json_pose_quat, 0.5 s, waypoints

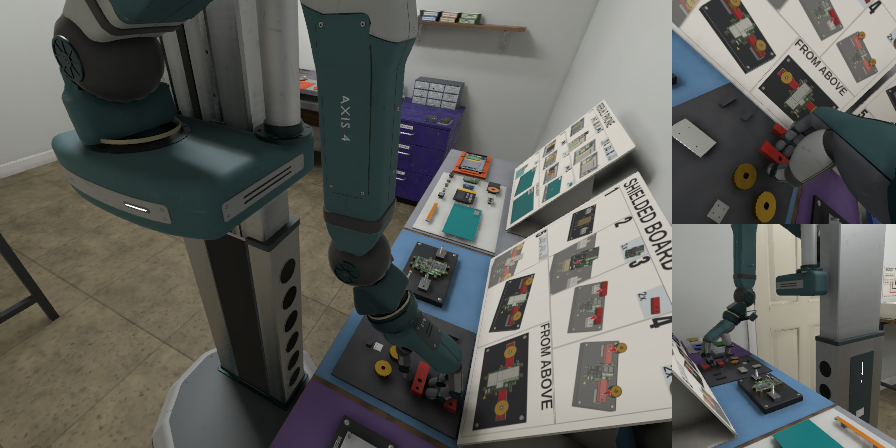R 46 475 21, 0 0 -100, 1 100 0, 22, tips 15 28 124, 21 65 125, 4 65 125. Base. Camera 340 462 483, -73 -35 -58, -46 89 4
{"arm": {"position": [0.046, 0.475, 0.021], "rotation": [0.002, -0.004, -1.000, 0.002], "gripper": 0.022, "thumb": [0.015, 0.028, 0.124], "index": [0.021, 0.065, 0.125], "middle": [0.004, 0.065, 0.125]}, "base": [0.000, 0.000, 0.000]}

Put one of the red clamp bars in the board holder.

{"arm": {"position": [0.046, 0.476, 0.021], "gripper": 0.010, "thumb": [0.015, 0.035, 0.124], "index": [0.021, 0.058, 0.125], "middle": [0.004, 0.058, 0.125]}}
